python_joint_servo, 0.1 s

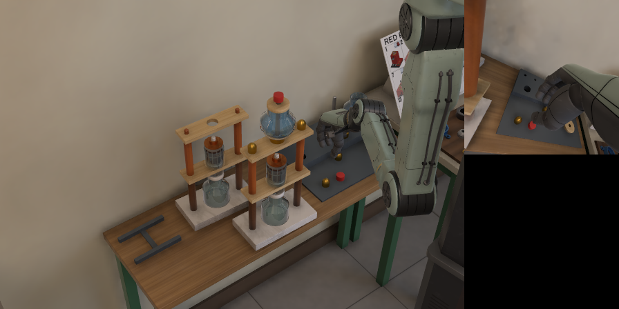R joints 40 -11 99 14 -50 -20, 440 -222 170, 5 1 -100, 91 -41 4, 31, tips 20 31 149, 31 81 150, 8 81 150, -14 48 80. Torso joints 838. Base. Camera -410 994 1509, 53 -51 -68, -71 -71 -2
arm.servo_j([0.694, -0.193, 1.721, 0.250, -0.878, -0.355])
arm.gripper.move(0.031)
arm.move_thumb(0.020, 0.031, 0.149)
arm.move_index(0.031, 0.081, 0.150)
arm.move_middle(0.008, 0.081, 0.150)
arm.move_ring(-0.014, 0.048, 0.080)
torso.move(0.838)
base.move(0.000, 0.000, 0.000)

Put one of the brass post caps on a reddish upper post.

arm.servo_j([0.674, -0.165, 1.558, 0.194, -0.744, -0.288])
arm.move_middle(0.008, 0.082, 0.150)
